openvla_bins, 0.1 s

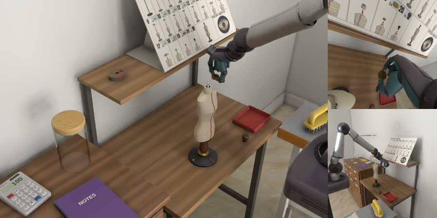R 186 -110 1484, -7 81 58, -35 -57 74, 13, tips 17 27 107, 18 65 108, 6 44 65, -10 41 58, -22 41 52. Base. Camera 1070, 0 -80 -60

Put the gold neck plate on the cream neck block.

125 126 110 128 126 127 0 128 128 128 128 128 128 128 128 128 128 128 128 128 128 128 128 128 128
